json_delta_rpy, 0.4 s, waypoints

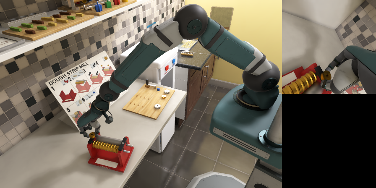R 511 484 987, 3 -2 -100, 66 75 0, 10, tips 10 28 123, 16 63 125, 7 44 64. Base. Camera -51 699 1585, 59 -55 -59, -72 -69 -8

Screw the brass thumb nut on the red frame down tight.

{"arm": {"position": {"x": 1.8, "y": -3.3, "z": -0.5}, "rotation": {"roll": 9.5, "pitch": 10.1, "yaw": -18.0}, "grip": 0.00, "thumb": {"thumb_x": 11.6, "thumb_y": 24.8, "thumb_z": -8.8}, "index": {"index_x": 3.6, "index_y": -24.5, "index_z": -10.3}, "middle": {"middle_x": 0.0, "middle_y": 0.4, "middle_z": -0.7}}, "base": {"forward": 0.1, "left": 0.0, "turn_left": 0.0}}
